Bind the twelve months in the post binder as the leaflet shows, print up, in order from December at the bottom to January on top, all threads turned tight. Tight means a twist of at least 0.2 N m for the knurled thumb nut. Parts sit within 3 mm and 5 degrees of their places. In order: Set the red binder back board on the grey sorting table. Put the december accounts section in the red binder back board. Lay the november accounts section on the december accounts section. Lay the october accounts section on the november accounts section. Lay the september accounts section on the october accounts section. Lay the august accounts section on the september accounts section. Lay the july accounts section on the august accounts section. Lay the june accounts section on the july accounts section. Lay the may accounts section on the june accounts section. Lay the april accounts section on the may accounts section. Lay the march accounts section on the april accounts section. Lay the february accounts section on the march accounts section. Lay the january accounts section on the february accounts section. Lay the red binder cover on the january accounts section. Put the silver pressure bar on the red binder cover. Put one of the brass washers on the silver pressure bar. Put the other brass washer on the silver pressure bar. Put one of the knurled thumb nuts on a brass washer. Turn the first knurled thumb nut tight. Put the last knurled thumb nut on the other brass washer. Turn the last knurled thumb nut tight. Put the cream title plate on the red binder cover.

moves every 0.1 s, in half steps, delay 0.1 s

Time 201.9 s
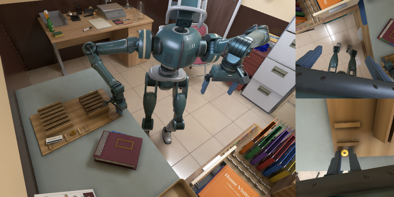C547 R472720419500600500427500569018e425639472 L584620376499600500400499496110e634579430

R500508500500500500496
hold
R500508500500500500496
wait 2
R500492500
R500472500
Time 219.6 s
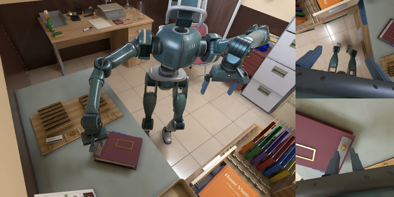C547 R453698348500600500407500463026e453631422 L584620376499600500400499496110e634579430

R403506555500548500500
R398510564500546500500
R400508566500544500500
R408506564500540500500
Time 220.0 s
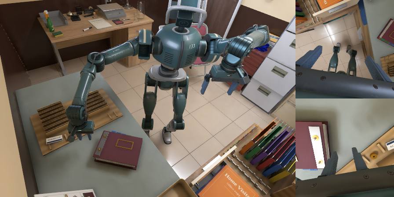C547 R434699360500600500400500498037e442630433 L584620376499600500400499496110e634579430

R416504561501538502500
R430504553501536502500
R446506542500532500500
R464512527500526500500
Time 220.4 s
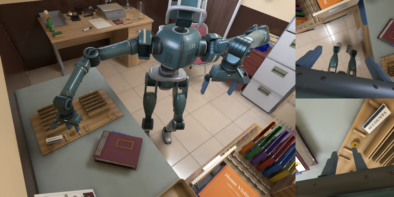C547 R416700372500600500404500526037e434630443 L584620376499600500400499496110e634579430

R478514517500520500500
R491510507500510500500
R497504503500504500500
hold
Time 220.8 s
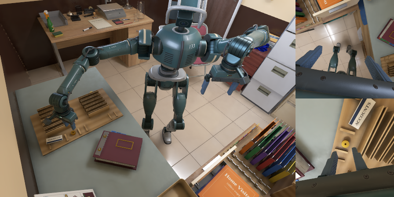C547 R410702376500600500408500540037e433631446 L584620376499600500400499496110e634579430

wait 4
R502500499
hold
hold
hold
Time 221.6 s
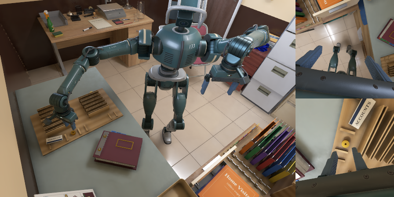C547 R411702376500600500409500541037e433631446 L584620376499600500400499496110e634579430

R498526501500504500500
R499552502500506500500
R499560502500506500500
R498550501
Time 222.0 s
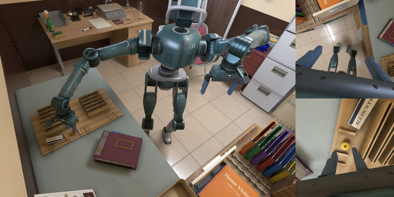C547 R410709377500600500410500543037e433633445 L584620376499600500400499496110e634579430

R500538500
R500532500
R500526500
R500522500
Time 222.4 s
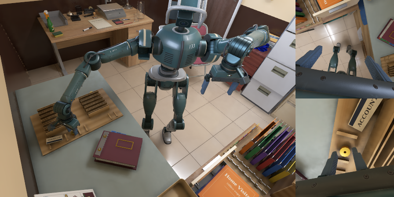C547 R410717377500600500410500544037e435637443 L584620376499600500400499496110e634579430

R500510500
hold
R500500500
R500500500500500500463
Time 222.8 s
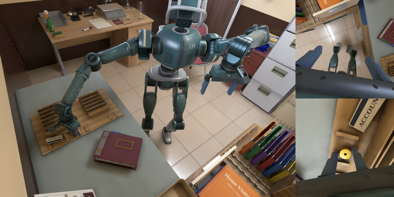C547 R410719377500600500410500544037e436638442 L584620376499600500400499496110e634579430

R500500500
hold
hold
hold
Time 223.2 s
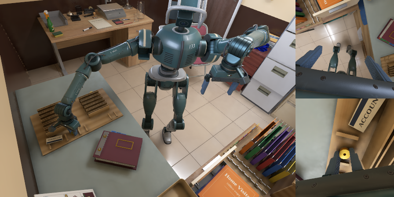C547 R410719377500600500410500544024e436638442 L584620376499600500400499496110e634579430

hold
R500486500
R500468500e493476506
R500444500e489470512
R506430498500498500500e487468514
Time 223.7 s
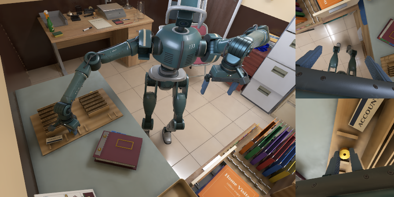C547 R410716377500600500410500544024e435636443 L584620376499600500400499496110e634579430

R539436485500484500500e492476509
R577450472500470500500e498480501
R609464465502464499500e506484490
R624470467502466499500e510484483
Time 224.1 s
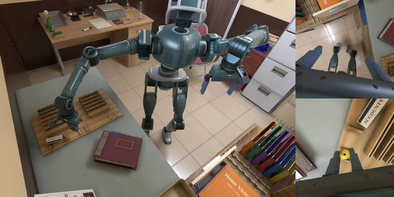C547 R418704374500600500406500534024e433631445 L584620376499600500400499496110e634579430

R623472473500468500500e513484480
R617472479499470498500
R600474486499474498500
R581478492499476498500
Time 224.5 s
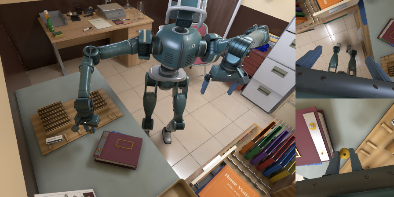C547 R444697368500600500400500510024e436627441 L584620376499600500400499496110e634579430

R561486495502478499500
R543494498502480499500
R522500498500488500500
R506502500
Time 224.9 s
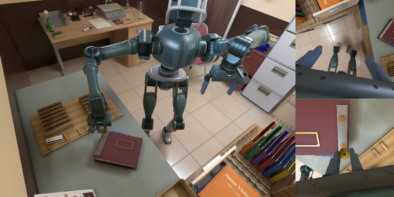C547 R458694367500600501400500493024e438626438 L584620376499600500400499496110e634579430

hold
hold
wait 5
R498512501
R499524502
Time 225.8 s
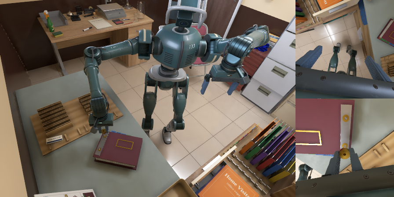C547 R459694367500600500400500492024e438626438 L584620376499600500400499496110e634579430

R501528502
R501524502
R501518502
R501514502
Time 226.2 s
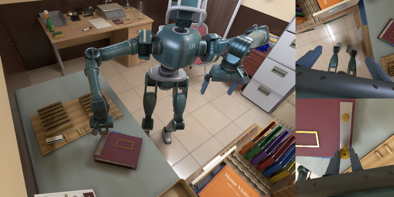C547 R458699368500600500400500492024e438628437 L584620376499600500400499496110e634579430

hold
hold
hold
R499502498
hold
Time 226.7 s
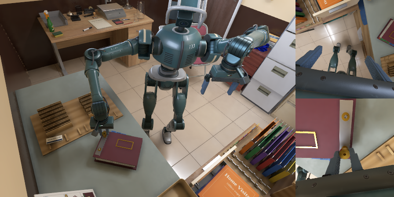C547 R458701368500600500400500492024e438629437 L584620376499600500400499496110e634579430

R500504500
R500506500
R500508500
R500508500
